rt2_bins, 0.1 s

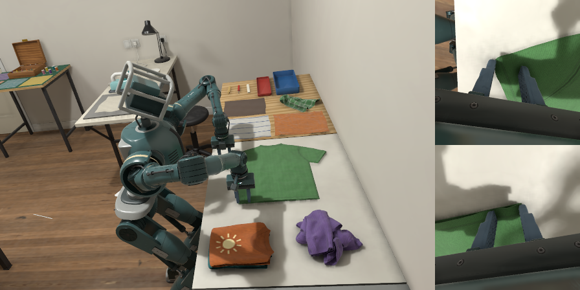R 406 -138 14, 1 1 -100, -100 -1 -1, 36. L 310 183 14, 0 -1 -100, 100 1 0, 37. Base. Camera 519 -1228 950, -14 85 -51, 99 8 -14

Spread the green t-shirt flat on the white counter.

0 128 128 128 128 128 128 175 128 128 128 128 128 128 174 128 128 128
